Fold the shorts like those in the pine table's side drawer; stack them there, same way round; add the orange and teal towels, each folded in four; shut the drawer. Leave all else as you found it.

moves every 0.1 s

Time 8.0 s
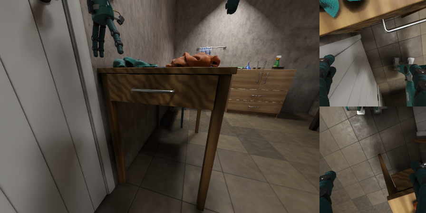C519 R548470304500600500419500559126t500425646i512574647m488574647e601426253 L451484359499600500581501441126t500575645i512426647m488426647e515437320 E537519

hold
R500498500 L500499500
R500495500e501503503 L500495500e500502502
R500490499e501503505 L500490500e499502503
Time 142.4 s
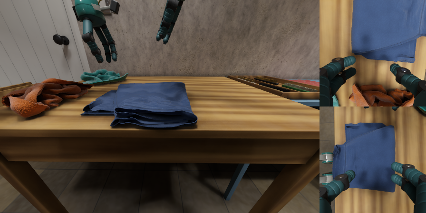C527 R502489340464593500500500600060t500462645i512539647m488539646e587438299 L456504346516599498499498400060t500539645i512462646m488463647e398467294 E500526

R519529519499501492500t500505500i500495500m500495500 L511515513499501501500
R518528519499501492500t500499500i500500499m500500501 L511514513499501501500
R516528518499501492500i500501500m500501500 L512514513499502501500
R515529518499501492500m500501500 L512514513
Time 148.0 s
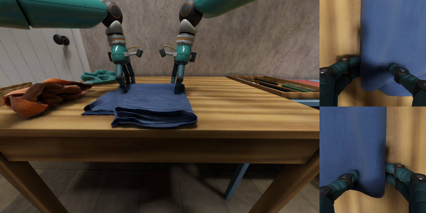C526 R514529354486599495504506600042t500466646i512524647m488528647e575457306 L467531357513599494495494400046t500537646i512474646m488475647e415479300 E500526

Ri500494500m500495500 Lt500499500i500504500m500505500
Ri500494500m500495500 Li500504500m500505500
Rt500501500i500494500m500495500 Lt500499500i500504500m500505500
Rt500501500i500494500m500495500 Li500504500m500505500
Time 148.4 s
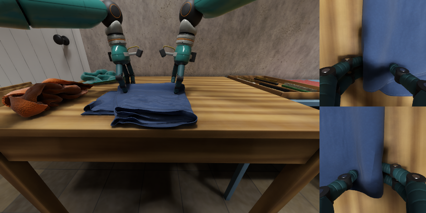C526 R514529355486599495504506600038t500465646i512518647m488522647e575457306 L467531357513599494495495400041t500537646i512478646m488480647e415479300 E500526

R500503501i500493499m500495500 Lt500499500i500504500m500505500
Ri500493499m500495500 Li500504500m500505500
Rt500501500i500493499m500495500 Li500504500m500506500
Ri500494500m500495500 Lt500499500i500505500m500506500
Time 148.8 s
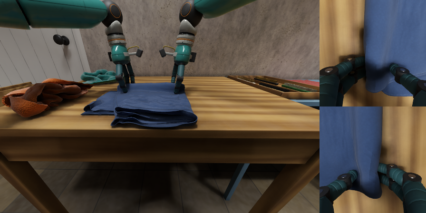C526 R514530355486599495504506600033t500465646i512512647m488516647e575457306 L467531357513599494496495400037t500538646i512482646m488485647e415479300 E500526

Ri500494500m500495500 Lm500506500
Rt500501500i500494500m500494500 Li500505500m500507499
R500504500i500493499m500494500 L500504500i500505500m500507499
R500503500t500501500i500492499m500494500 Lt500499500i500505500m500507499
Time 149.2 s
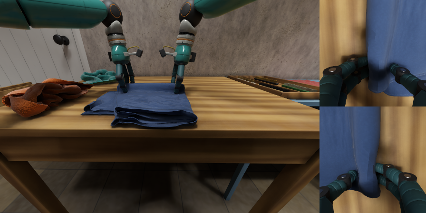C526 R514530355486599495504506600028t500464646i512508648m488512647e575457306 L467531357513599494495495400033t500538646i512487647m488490647e415479300 E500526

Ri500492499m500493499 L500503500i500505500m500506499
Rm500493499 Li500505500m500507499
Rt500501500m500493499 Li500506500m500507499
Rm500493499 Lt500499500i500506499m500507499
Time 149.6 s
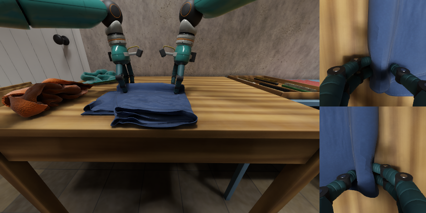C526 R514530355486599495504506600025t500463646i512504648m488507648e575457306 L467530357513599494496495400029t500539645i512491647m488494648e415479300 E500526

Rt500501500m500493499 L500504500500500500500i500507499
Rt500509499i500491496m500492497 Lt500499500i500507499
Rt500520495i500484491m500485492 L500503500t500499500
Rt500530491i500477487m500479487 Lt500497500i500503499m500505498
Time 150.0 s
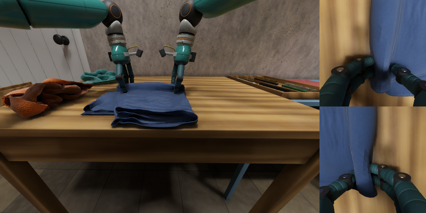C526 R514529355485599495504505600009t500471644i512496644m488499644e575457306 L467531357514599494495494400027t500540645i512495647m488496648e415479300 E500526

Rt500527491m500480489 Lt500485498i500510495m500513494
Rt500523492i500486492 Lt500474494i500517490m500520489
Lt500470491i500520488m500523487
R502503501m500486492 Lt500473491i500517491m500517490
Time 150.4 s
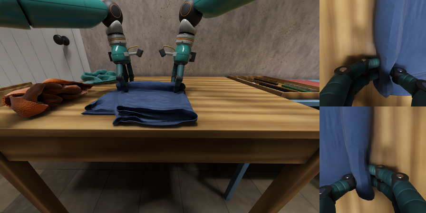C526 R514529355485599495504506600004t500474644i512494643m488496643e575457306 L467530357514599494495494400009t500531644i512505642m488506643e415479301 E500526

Rm500485492 Lm500514492
L499504501t500475492
R501504501t500523492
Li500513493
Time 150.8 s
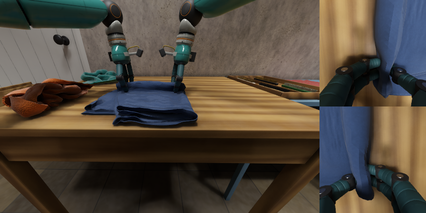C526 R514529355485599495504506600004t500474644i512494643m488495644e575457306 L467530357514599494495494400008t500531644i512506642m488506643e415479301 E500526

hold
Lt500474492
L499503501
R502503501
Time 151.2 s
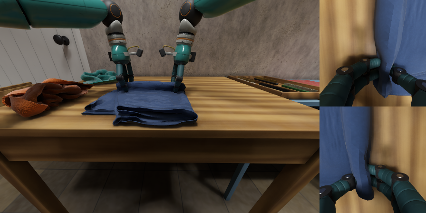C526 R514529355485599495504506600004t500474644i512494643m488495644e575457306 L467530357514599494495494400008t500531644i512506643m488506643e415479301 E500526

L499504502
R502504501
hold
hold
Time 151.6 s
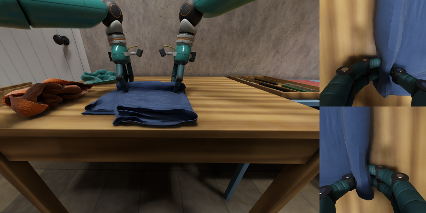C526 R514529355485599495504506600004t500474644i512494643m488495644e575457306 L467530357514599494495494400008t500531644i512506643m488506643e415479301 E500526

hold
L499503501
hold
L499504501
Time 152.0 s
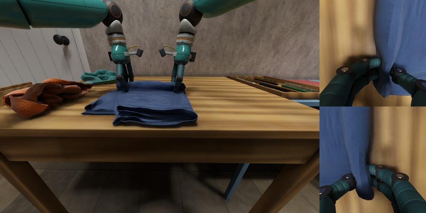C526 R514529355485599495504506600004t500474644i512494643m488495644e575457306 L467530357514599494495494400008t500531644i512506643m488506643e415479301 E500526

hold
R502503501
hold
R502504501
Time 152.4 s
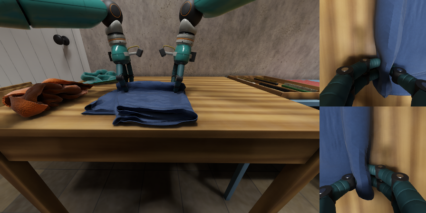C526 R514529355485599495504506600004t500474644i512494643m488495644e575457306 L467530357514599494495494400008t500531644i512506643m488506643e415479301 E500526

hold
hold
hold
hold
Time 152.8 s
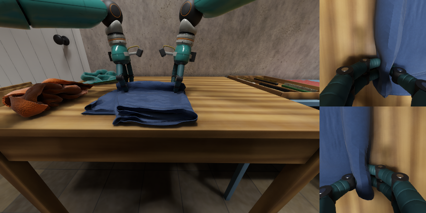C526 R514529355485599495504506600004t500474644i512494643m488495644e575457306 L467530357514599494495494400008t500531644i512506643m488506643e415479301 E500526

R502498499 L499498500
R502491497 L499491497
R501482495m500485491 L499482494i500514492
R500475492501500499500t500523491 L498475492
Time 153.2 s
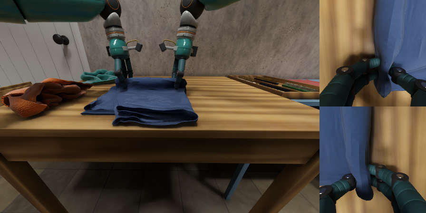C527 R514524353486599495504505600004t500474644i512494643m488495644e577455305 L467525355514599494495495400008t500530645i512505643m488505644e414477300 E500526

R500473490 L498473490501499500500
R500473490 L499474489501499500500t500474491
R500474489501499500500e508481494 L499474488502499500500
R500474488503499500500 L499474487503499500500
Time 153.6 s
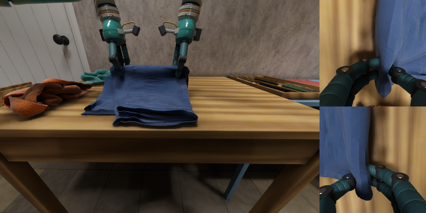C527 R514513348486599498504503600004t500474644i512494643m488495644e580448303 L467514350514599497497498400008t500530645i512505644m488505644e410474299 E500526

R500474487503499500500 L499475486503499500500
R500476486502498500500 L499476485502499500500
R500475487503498500500 L499474486502498500500
R500475487503498500500 L499475486502498500500e489482496
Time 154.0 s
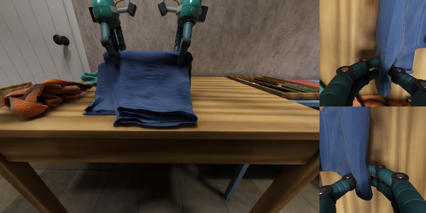C527 R514502342486599502502498600004t500474644i512494643m488495644e584441300 L467503344514599502499502400008t500530645i512505644m488505644e405469297 E500526

R499474486503498499500 L499475486503499500500e488477495
R499474486502498499500 L499475486503499500500e489480494
R499474487502499500500 L499474486502499499500e492484495
R500476487502499500500 L499475485501499499500e493482495
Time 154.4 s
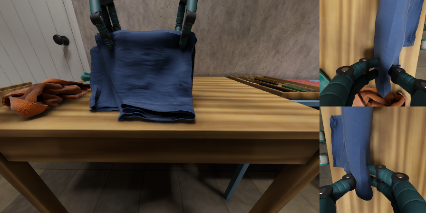C527 R514491337487599506500494600003t500474644i512494643m488495644e587435297 L466492338514599506501506400008t500530645i512505644m488505644e401461295 E500526

R500475487502499500500 L499475485502500500500e493478494
R500474487 L499474486e495480495
R500474486501500500500e503485491 L500475486501500500500e498484495
R500475487501500500500e503484491 L500475486501500500500e496482496
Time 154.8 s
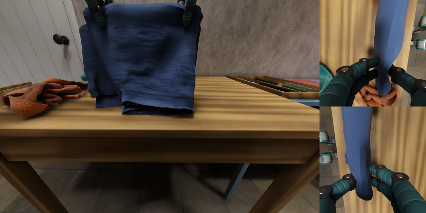C527 R514480331487599508499492600003t500474644i512494643m488495644e589429294 L466481332514599509501509400008t500530645i512505644m488505644e398453293 E500526

R500474487502500500500 L499474486502500500500e496477493
R500475487 L499475486e496479493
R500473489501500500500e500491495 L500474488501500500500e498479493
R499473492e499491494 L500474490e500478493
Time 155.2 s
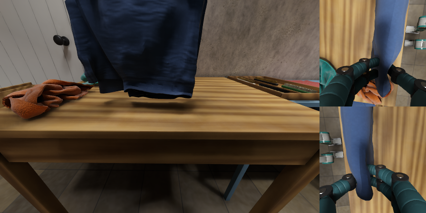C526 R513469326487599510500490599003t500474644i512494643m488495644e590423291 L466470326514598511501511401008t500529645i512505644m488505644e397443290 E500526

R500474494 L500474491e503480495
R500471495 L499471493e503481495
R500478496 L499477495e503482495
R500485498 L500484497e503486496
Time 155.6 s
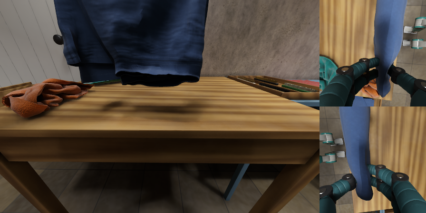C527 R513459324486599510500490599003t500474644i512494643m488495644e588419288 L466459324514598511501511401008t500529645i512505644m488505644e398435287 E500526

R500492499 L500491499e501492497
hold
hold
hold
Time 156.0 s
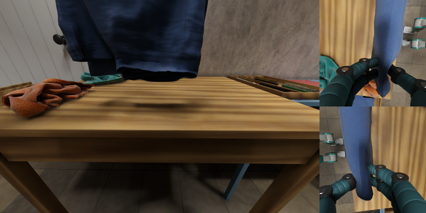C527 R513457324486599510500490599003t500474644i512494643m488495644e588418288 L466458323514598511501511401008t500529645i512505644m488505644e398433286 E500526

hold
hold
hold
hold
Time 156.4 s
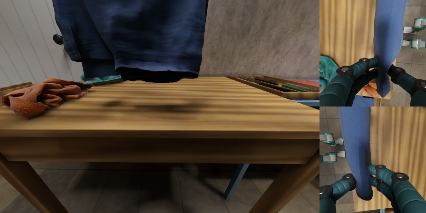C527 R513457324486599510500490599003t500474644i512494643m488495644e588418288 L466458323514598511501511401008t500529645i512505644m488505644e398433286 E500526

hold
hold
hold
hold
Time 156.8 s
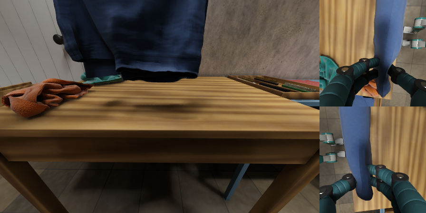C527 R513457324486599510500490599003t500474644i512494643m488495644e588418288 L466458323514598511501511401008t500529645i512505644m488505644e398433286 E500526

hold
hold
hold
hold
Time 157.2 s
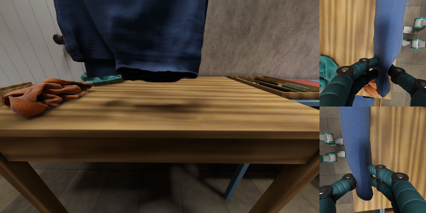C527 R513457324486599510500490599003t500474644i512494643m488495644e588418288 L466458323514598511501511401008t500529645i512505644m488505644e398433286 E500526

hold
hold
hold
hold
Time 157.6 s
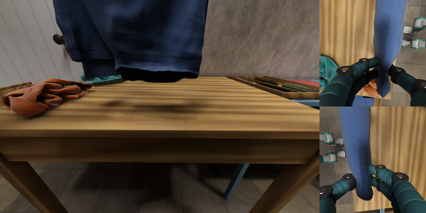C527 R513457324486599510500490599003t500474644i512494643m488495644e588418288 L466458323514598511501511401008t500529645i512505644m488505644e398433286 E500526

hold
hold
R507499501500498500500 L506499497500498500500
R513498502500496500500 L513499495500496500500
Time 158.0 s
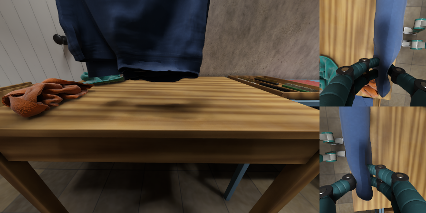C527 R515457324486599510498490599003t500474644i512494643m488495644e589418288 L468458323514598511503511401008t500529645i512505644m488505644e399433287 E500526

R518498502500494499500 L518498494499495500500
R520498503499494499500 L520498493499494500500
R522498503499494500500 L522498492499493499500
R523497503499493500500 L524498492499493499500
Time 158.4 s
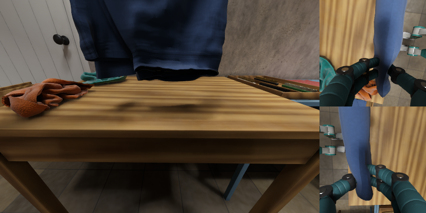C527 R524456325486599508489491599003t500474644i512494643m488495644e594420286 L477457320513598511512510401008t500529645i512505644m488505644e405431289 E500526

R524497503499492499500 L525497492499493500500
R525498504499492499500 L527497491500492500500
R527498504499492499500 L529497490500492499500
R528497503499491500500 L530497490499492499500
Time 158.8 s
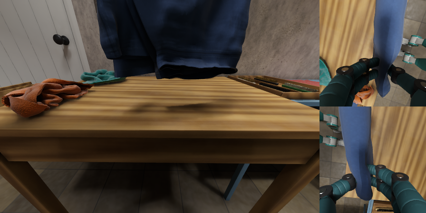C527 R535455327486599505477492597003t500474644i512494643m488495644e600423284 L489456316512599512523509403008t500529645i512505644m488505644e414428292 E500526

R528496503499491500500e513503492 L531497490499491499500
R529497504499491499500e511502492 L533497490499490499500e527488502
R529497504499490499500e510502493 L534497489499490499500
R529497504499490499500 L534497489499491499500
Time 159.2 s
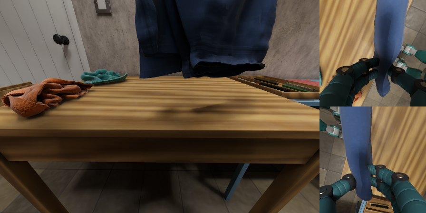C527 R547454329486599501463494593003t500474644i512494643m488495644e606424281 L503455312511599512537507407007t500529645i512505644m488505644e426423294 E500526

R529496504499490499500 L535497489499491499500
R529496504499491499500 L536498490499490499500
R529497504499491499500 L537497490499490499500
R529497503499490499500 L537496489499490499500
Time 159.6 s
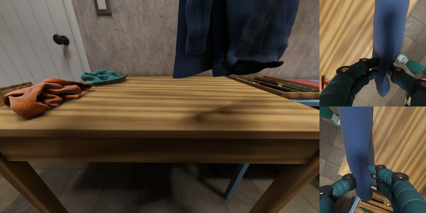C527 R560453331487599498451495587003t500474644i512494643m488495644e609426279 L519454307510599512550505414007t500529645i512505644m488505645e440420294 E500526

R529497503499490499500 L536496489499490499500
R528496503499490499500 L536497490500490499500
R526497503499490499500e503497495 L536497491500491499500
R526497503499491499500e503494492 L535497491499491499500
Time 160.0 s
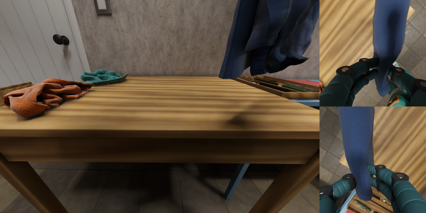C527 R572451332489599495438497579003t500474644i512494643m488495644e612427277 L535453304509599512562504421007t500529644i512505644m488505645e456417291 E500526

R525497502499491499500e502493493 L534497491499491499500
R524497502499491499500e501495495 L534497491499491499500
R523497502499491499500e500496497 L533498492500491499500
R522497502499492499500e499495497 L531498492500492499500
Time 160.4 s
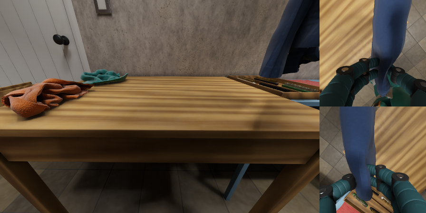C527 R582450333490599492429499570003t500474644i512494643m488495644e612425275 L549452300508599512572503430007t500529644i512505644m488505645e472416285 E500526

R521497502499492499500e499494495 L530497493500493499500
R519497502499493500500e498492496 L528497494499493499500
R517498501499494500500e498492496 L526497494499493499500
R515498501499494499500e497493497 L524498494500494499500
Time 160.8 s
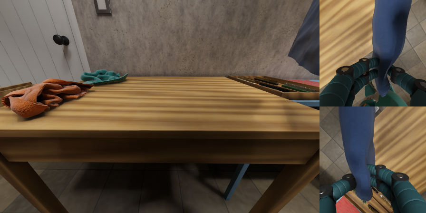C527 R590450334491599490422500563003t500474644i512494643m488495644e612422273 L561451298508599511578501438007t500529644i512505644m488505645e486417277 E500526

R514498501499494499500e496494498 L522499495500494499500
R512498501500495499500e497494498 L518498496500495499500
R507499501 L510499498
R502499500500499500500
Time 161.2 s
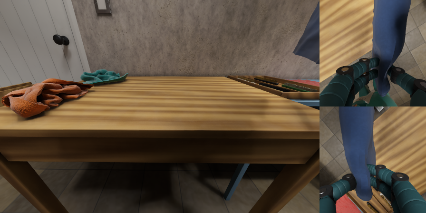C527 R595449334493599489419500558003t500474644i512494643m488495644e611420272 L567451296508599512582500442007t500529644i512505644m488505645e496419269 E500526

hold
hold
hold
hold
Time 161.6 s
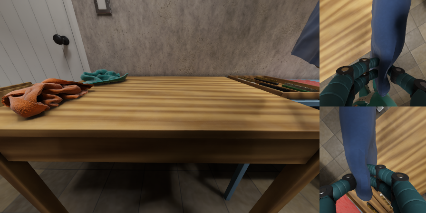C527 R595449334493599489419500558003t500474644i512494643m488495644e611420272 L567451296508599512581500442007t500529644i512505644m488505645e496419269 E500526

B501501501
L500499500 B501503502
B501507504
B502510506
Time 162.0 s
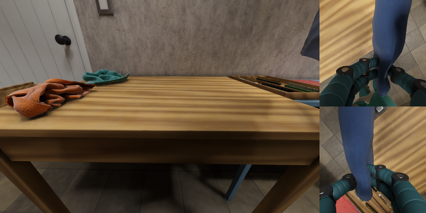C527 R595449334493599489419500558003t500474644i512494643m488495644e611420272 L567451296508599512581501442007t500529644i512505644m488505645e496419269 E500526

B503514508
B503517510
B503520512
B504522514
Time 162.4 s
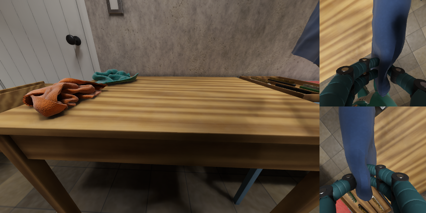C527 R595449334493599489419500558003t500474644i512494643m488495644e612420272 L567451296508599512581500442007t500529644i512505644m488505645e497419269 E500526

B505525516
B505528518
B506530519
B506532520
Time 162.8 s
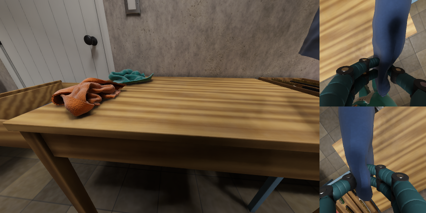C527 R595449334493599489419500558003t500474644i512494643m488495644e613420271 L567451296508599512581500442007t500529644i512505644m488505645e498419269 E500526

B506534521
B506536522
B506538523
B507539524
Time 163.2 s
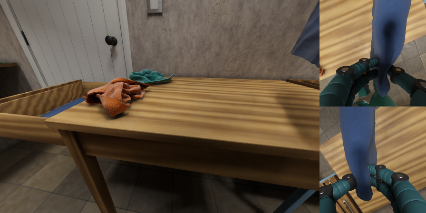C527 R595449334493599489419500558003t500474644i512494643m488495644e613420271 L567451296508599512581500442007t500528644i512505644m488505645e498419269 E500526

B507539524
B507539524
B507539525
B507539525
